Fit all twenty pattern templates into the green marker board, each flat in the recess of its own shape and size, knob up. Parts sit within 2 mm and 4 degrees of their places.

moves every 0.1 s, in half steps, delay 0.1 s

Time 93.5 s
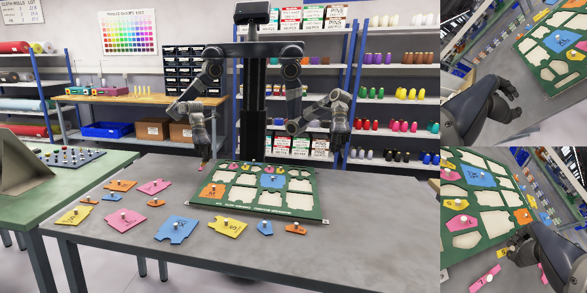C519 R485611526496600501541503409003t516536624i524556626m506552626r490542558l479541553e439574616 L625600525500600500526500597022t515472625i523435625m506435625r490459566l479461560e604594602

R593500514500446500500
R593500514500446500500
R594498512500446500500e515478434
R592498512500446500500e520476428
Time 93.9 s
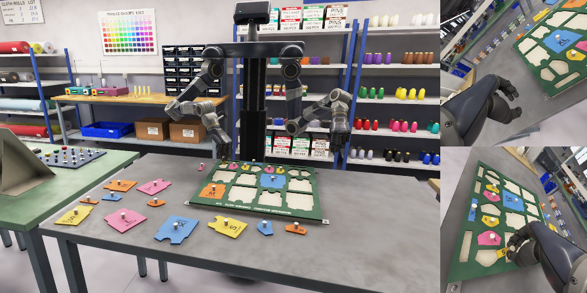C519 R506611529495600500575504434003t516536624i524556626m506552626r490542558l479541553e440570604 L625600525500600500526500597022t515472625i523435625m506435625r490459566l479461560e604594602

R592500512500446500500
R592500512500446500500
R593498514500446500500
R593498514500446500500
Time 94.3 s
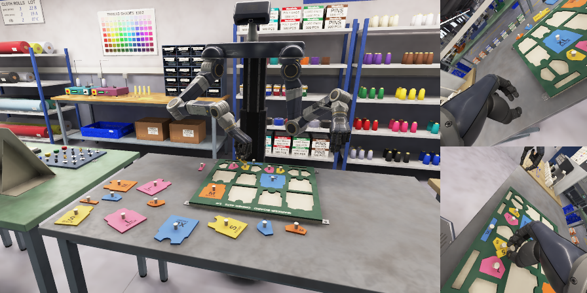C519 R527611531494600498596505471003t516536624i524556626m506552626r490542558l479541553e447566588 L625600525500600500526500597022t515472625i523435625m506435625r490459566l479461560e604594602

R593500514500446500500
R590500513498448501500e575476438
R582500513498452501500e573474447
R571500510499458498500t499506499i499495498
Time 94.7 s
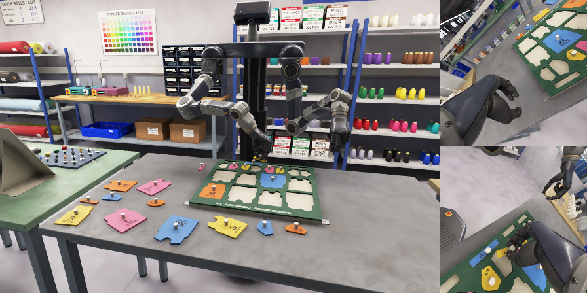C519 R548611534495600496599506512003t516536624i524556626m506552626r490542558l479541553e462561573 L625600525500600500526500597022t515472625i523435625m506435625r490459566l479461560e604594602

R556504510499466498500
R544508509498474501500
R527512507498482501500
R514516505499490498500
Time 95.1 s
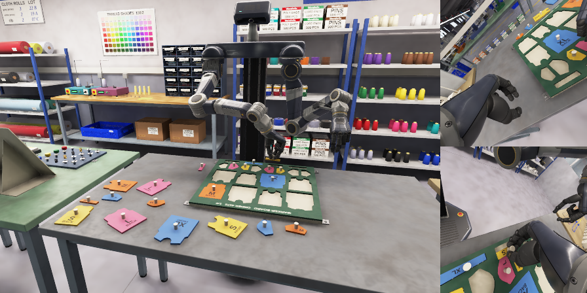C519 R562612535496600494592506539003t515535625i524555625m506552626r490542558l479541553e477558566 L625600525500600500526500597022t515472625i523435625m506435625r490459566l479461560e604594602

R505512503
R501506502
hold
hold
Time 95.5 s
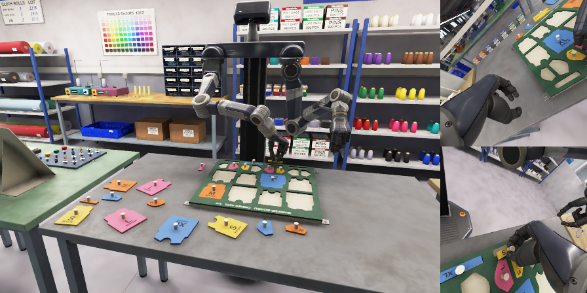C519 R564615535497600494590506543003t515535625i524555625m506552626r490542558l479541553e480559566 L625600525500600500526500597022t515472625i523435625m506435625r490459566l479461560e604594602

hold
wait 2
R495498503
hold
hold
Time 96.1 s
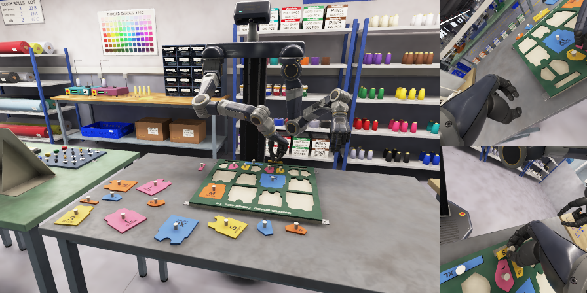C519 R564615535497600494590506543003t515535625i524555625m506552626r490542558l479541553e479559566 L625600525500600500526500597022t515472625i523435625m506435625r490459566l479461560e604594602

hold
R499510504497506503500
R500518508493510506500t501507498
R500518506
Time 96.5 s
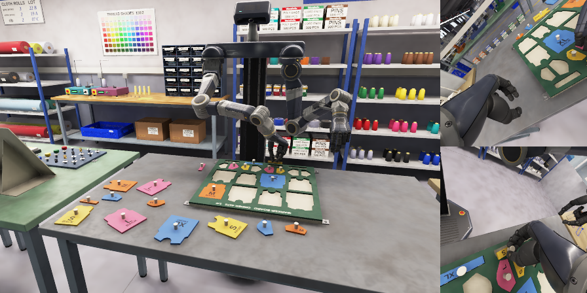C519 R564617536495600492591508540003t515535625i524555625m506552626r490542558l479541553e479559566 L625600525500600500526500597022t515472625i523435625m506435625r490459566l479461560e604594602

R499514504498502501500
R499508504
R501504504
R503502503
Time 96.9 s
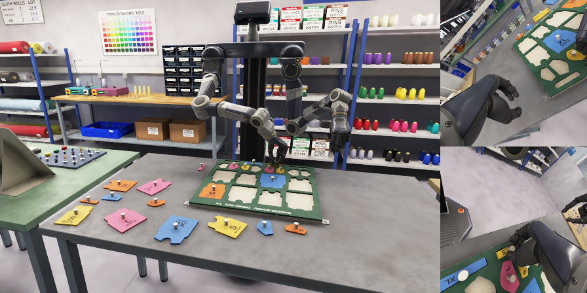C519 R564619536494599491592509538003t515536625i524555625m506552626r490542558l479541553e479560567 L625600525500600500526500597022t515472625i523435625m506435625r490459566l479461560e604594602

R506500507
R503504503505500497500e504498499
R498506501510500491500
R493504498508500492500
